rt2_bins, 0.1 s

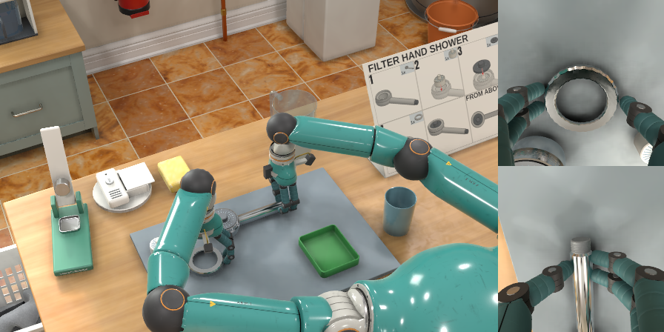R 515 189 35, 0 0 -100, -99 -11 0, 17, tips 0 -16 145, 12 18 146, -12 18 146. L 408 414 31, 1 0 -100, 13 99 0, 83, tips 0 52 145, 12 -48 147, -12 -49 147. Base. Camera -691 636 1351, 70 -21 -68, -31 -95 -2

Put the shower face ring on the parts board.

0 128 128 128 128 128 128 250 128 128 128 128 128 128 128 128 128 128 128 131 128 128 128 72 128 128 128 128 128 128 128 128 128 128 128 128
